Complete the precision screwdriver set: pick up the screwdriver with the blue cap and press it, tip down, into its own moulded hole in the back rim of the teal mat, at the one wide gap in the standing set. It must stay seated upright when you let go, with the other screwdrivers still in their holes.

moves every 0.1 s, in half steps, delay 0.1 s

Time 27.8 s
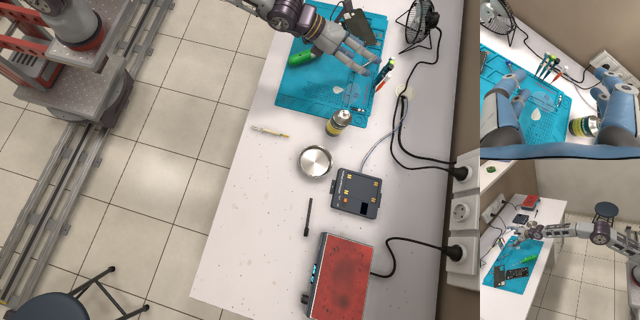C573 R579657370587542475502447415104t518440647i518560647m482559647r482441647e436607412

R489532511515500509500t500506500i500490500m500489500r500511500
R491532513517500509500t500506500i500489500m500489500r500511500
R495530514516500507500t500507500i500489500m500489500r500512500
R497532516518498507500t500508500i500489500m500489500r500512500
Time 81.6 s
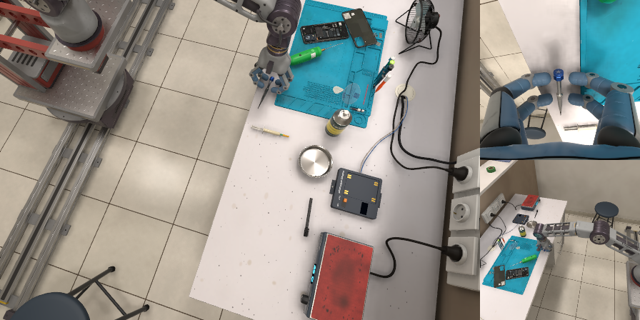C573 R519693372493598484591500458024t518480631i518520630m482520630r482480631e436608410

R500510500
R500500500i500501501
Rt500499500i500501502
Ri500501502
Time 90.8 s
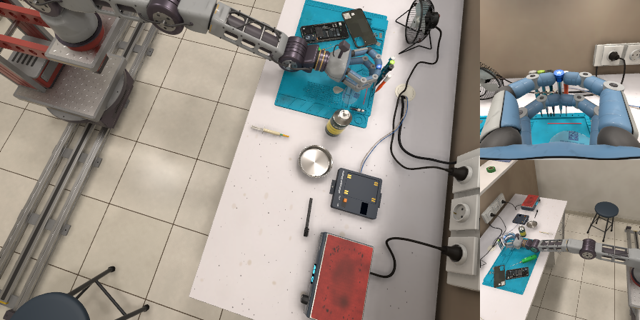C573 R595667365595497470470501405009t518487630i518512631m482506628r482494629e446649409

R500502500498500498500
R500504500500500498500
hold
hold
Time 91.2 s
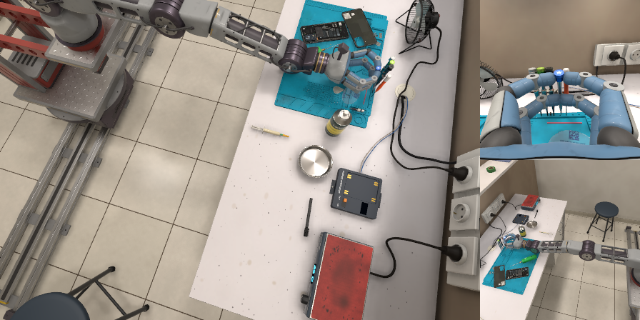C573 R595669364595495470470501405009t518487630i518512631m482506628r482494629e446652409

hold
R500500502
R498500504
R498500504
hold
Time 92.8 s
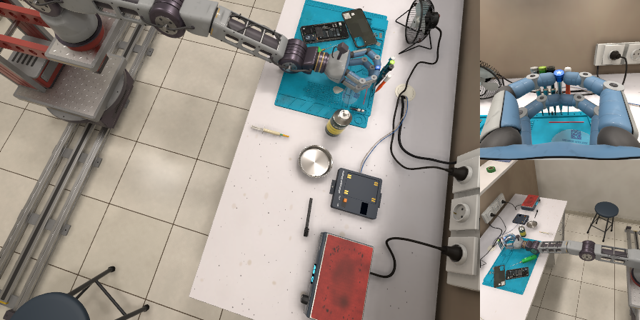C573 R595669365595495470470501405009t518487630i518512631m482506628r482494629e446652410

R500500500t500505497i500491495
hold
hold
hold
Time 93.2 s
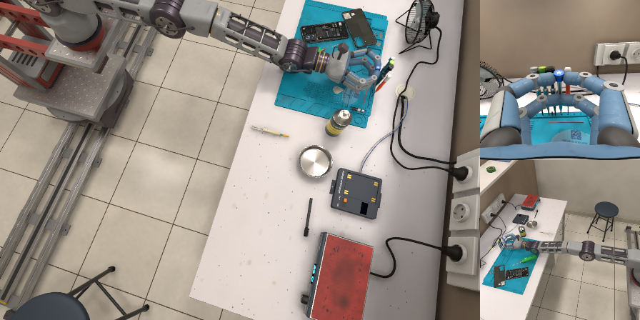C573 R595669365595495470470501405009t518487630i518512630m482506628r482494628e446653410

hold
hold
hold
R500498498
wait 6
R498500500
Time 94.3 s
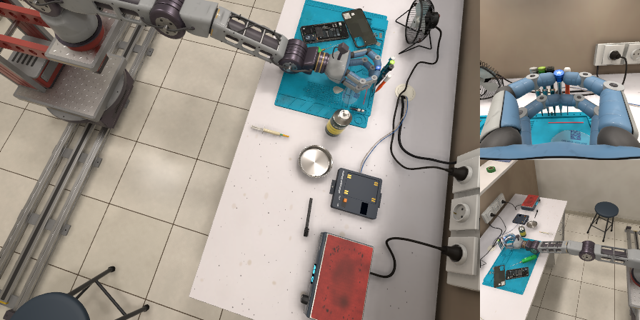C573 R595669365595495470470501405009t518487630i518512630m482506628r482494628e446653410

hold
hold
hold
hold
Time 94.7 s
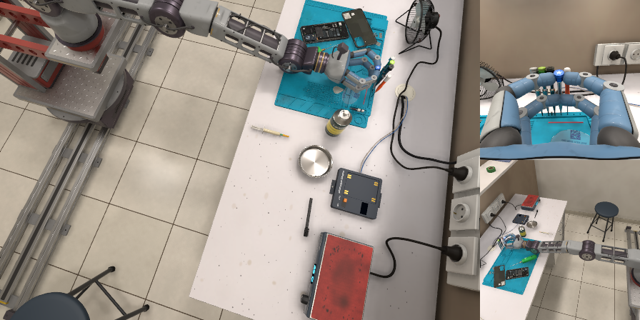C573 R595669365595495470470501405009t518487630i518512630m482506628r482494628e446652410

hold
hold
R500500498
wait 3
R500502500
hold
R500504500
hold
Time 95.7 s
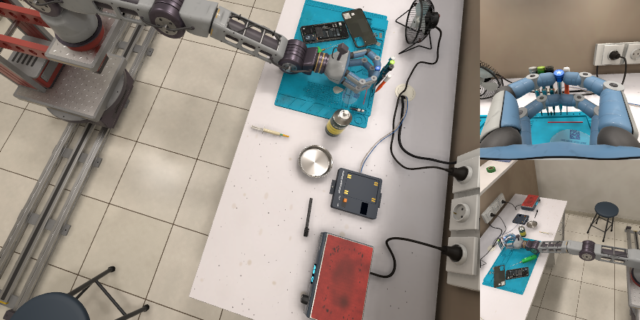C573 R595669365595495470470501405009t518487630i518512630m482506628r482494628e446652409

R502504500
R502502500
hold
R500500500
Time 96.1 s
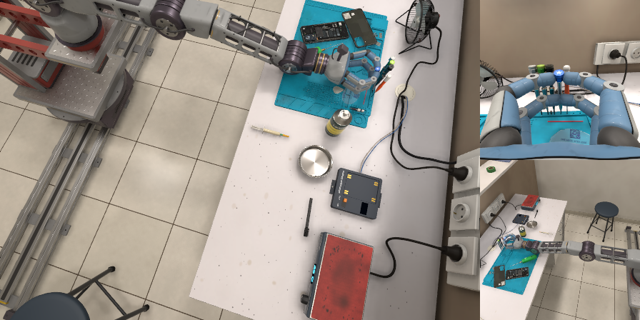C573 R595670365595495470470501405009t518487630i518512630m482506628r482494628e446654409

hold
R500502500
hold
R500504500
hold
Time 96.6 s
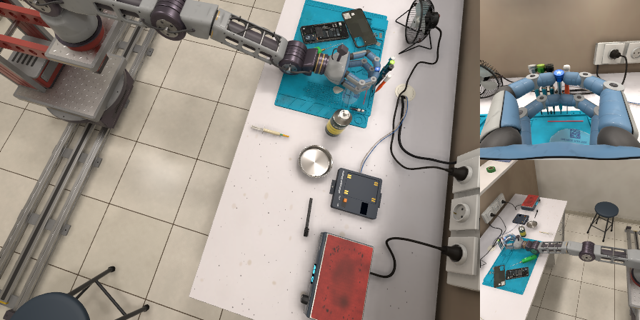C573 R595670365595495470470501405009t518487630i518512630m482506628r482494628e446654410

hold
R500500500
hold
hold
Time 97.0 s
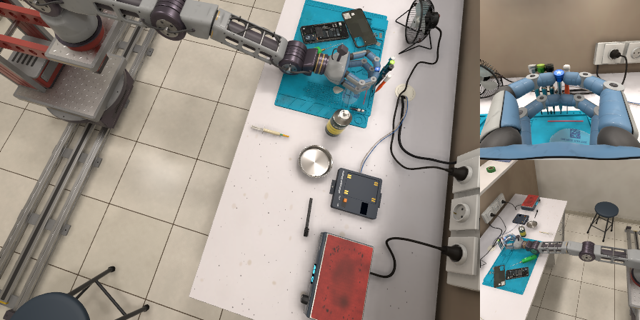C573 R595670365595495470470501405009t518487630i518512630m482506628r482494628e446654410

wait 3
Rt500503499i500495498m500498499r500503499
Rt500501500i500499500m500499500r500501500
Rt500499500i500501500m500501500r500499500
hold
Rt500499499i500501499m500501499r500499499
Rt500499500m500501500r500499500
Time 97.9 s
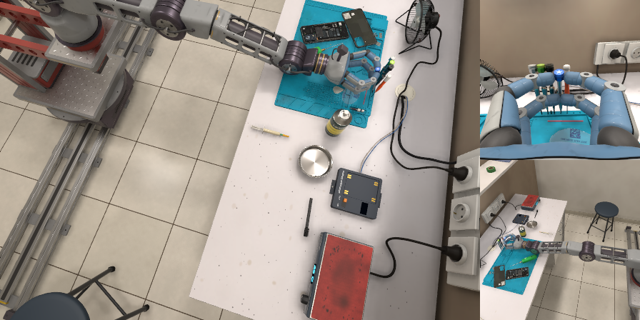C573 R595670365595495470470501405012t518486630i518513631m482507628r482493629e446654410

Rt500495500i500504500m500504500r500496500
Rt500495500i500504500r500496500
Rt500497500i500503500m500506501r500495500
Rt500501500i500501500m500505502r500494501
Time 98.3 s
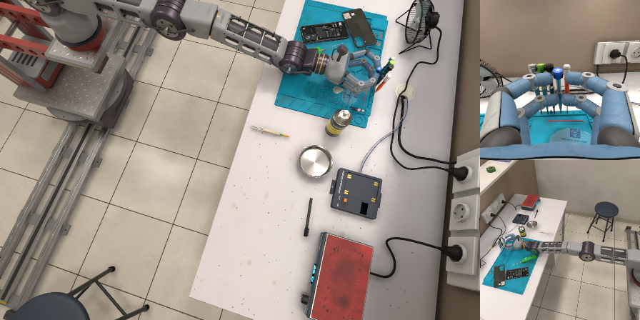C573 R595670365595495470470501405020t518481630i518517631m482511628r482489629e446654410

Rm500505502
Rr500496501
hold
hold
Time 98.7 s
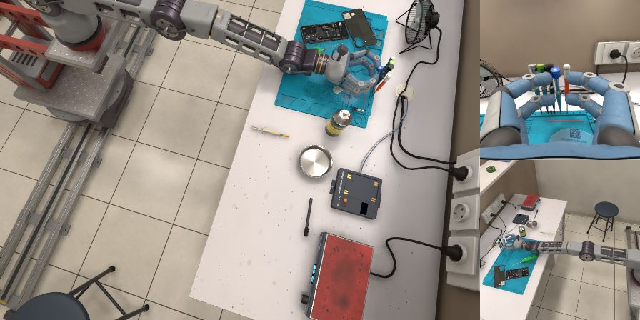C573 R595670365595495470470501405019t518482630i518517631m482516630r482485630e446654410

Rr500499501
hold
hold
R496500500t500497500i500503500m500504500r500497500
R492498502500500502500
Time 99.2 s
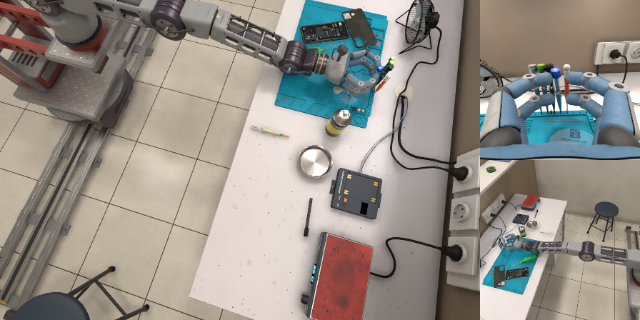C573 R595670365595495470470501405019t518483630i518517631m482516630r482483631e446654410

R484494505
R478492507500500504500
R473484510500500504500
R471476510500500506500
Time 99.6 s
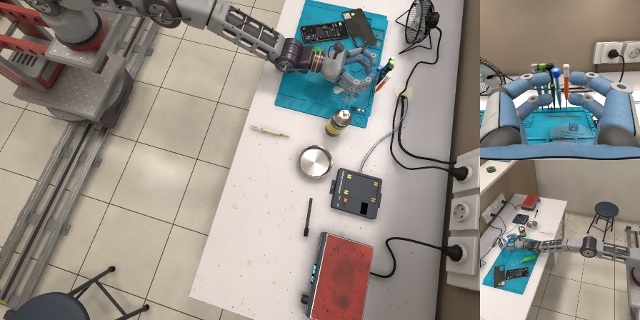C573 R591668366595497470470501404024t518480630i518520631m482520630r482480631e445637410

R473470510502500506500
R476466507502500506500
R482468505
R488472503500500504500
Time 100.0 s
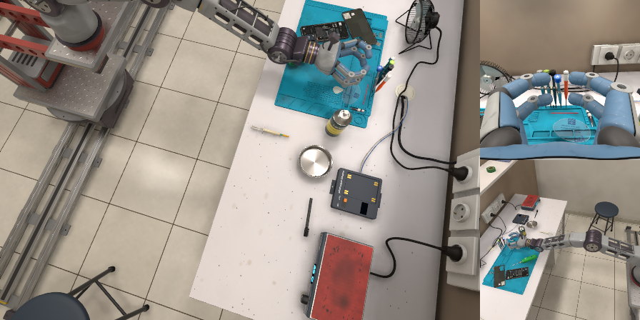C573 R586662368596501470470500404024t518480630i518520631m482520630r482480631e442623411

R494482502500500504500
R496488502
hold
R500498500
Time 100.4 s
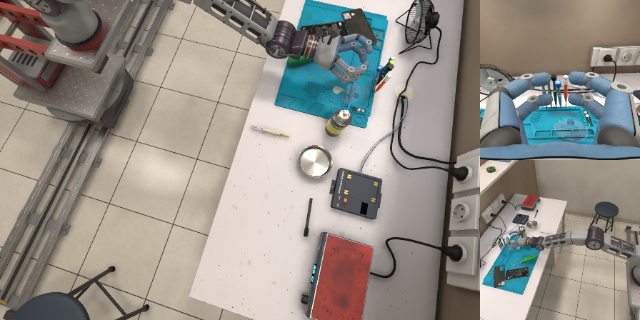C573 R585659368595502470470500404024t518480630i518520631m482520630r482480631e441619411

hold
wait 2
Rt500504503i500499502m500499503r500500502
Rt500517508i500497511m500497511r500503511
Rt500535510i500492520m500492520r500507520
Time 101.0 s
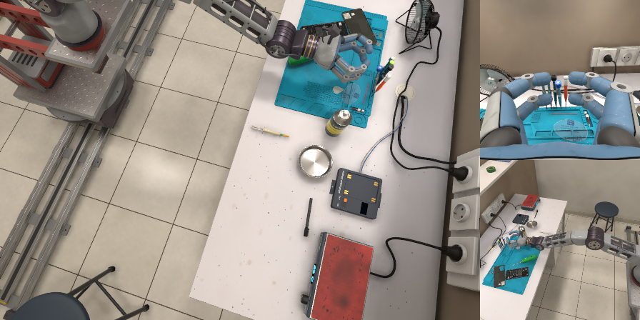C573 R585659368595502470470500404022t518482632i518520632m482520632r482480632e441620411

Rt500548502i500492521m500492521r500508521
Rt500544493i500490513m500490514r500510513
Rt500529489
Rt500522486i500483499m500493500
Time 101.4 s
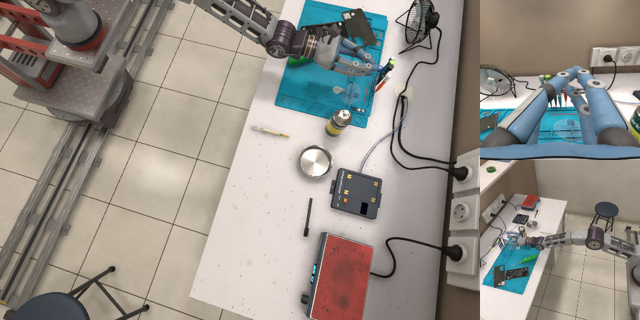C573 R585659368595502470470500404000t518521645i518529657m482515656r482486655e441620411

Rt500516488i500480499r500504500
Rt500514489
R506500500t500513489i500481499r500501500
R518500501t500515487i500480499
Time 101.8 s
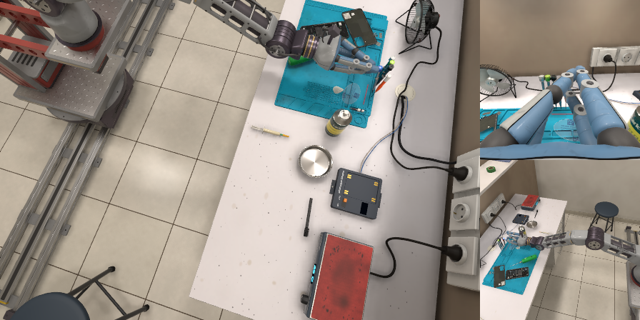C573 R585659368595502470470500404000t518520645i518531658m482509655r482491655e441620411

R522500501t500517484
R518498499i500483499
R514500495t500517484
R512500493t500516485i500484499
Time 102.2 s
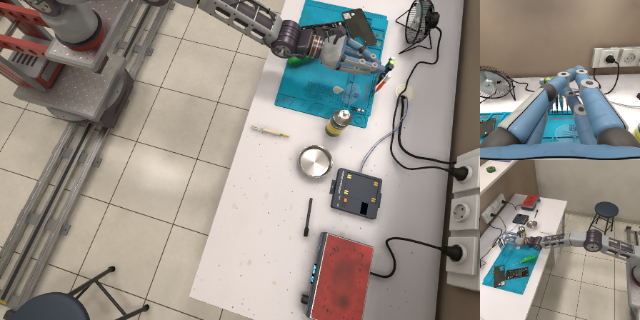C573 R589659368595502470470500405000t518520644i518531658m482509655r482491655e443625411

R510500493t500519481
R510498493t500515485i500490500
R510500493t500514485i500485499
R510502495t500516484i500486499
